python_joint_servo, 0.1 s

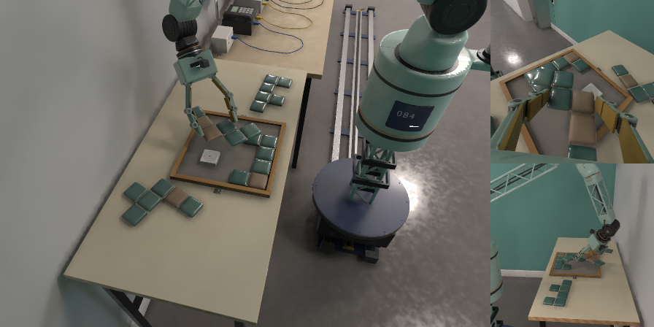R joints 82 58 99 38 56 23, 295 -644 92, 45 45 -77, 70 -72 -1, 120. Torso joints 237. Base. Camera 1106 -345 915, -62 -15 -77, -23 97 -1
arm.servo_j([1.429, 1.017, 1.720, 0.659, 0.972, 0.405])
arm.gripper.move(0.120)
torso.move(0.237)
base.move(0.000, 0.000, 0.000)

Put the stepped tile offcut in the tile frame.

arm.servo_j([1.370, 1.032, 1.671, 0.583, 1.024, 0.373])
arm.gripper.move(0.107)
